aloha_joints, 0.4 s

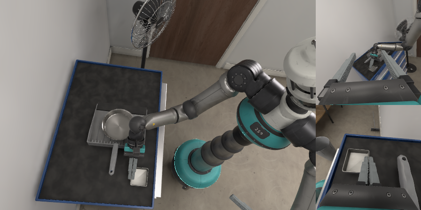R joints 18 12 15 89 -130 82 -56, 508 -197 21, 54 55 -64, 70 -71 -1, 2. L joints 28 32 1 110 -66 79 -62, 387 78 317, 10 -99 -7, -95 -7 -31, 80. Torso joints 384. Camera 603 -122 958, -38 -24 -89, -74 65 14
[0.481, 0.562, 0.018, 1.916, -1.150, 1.387, -1.077, 1.00, 0.310, 0.203, 0.269, 1.553, -2.276, 1.431, -0.978, 0.03, 0.384]

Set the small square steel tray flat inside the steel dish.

[0.481, 0.563, 0.019, 1.916, -1.150, 1.387, -1.077, 1.00, 0.321, 0.195, 0.281, 1.579, -2.289, 1.464, -0.961, 0.00, 0.384]
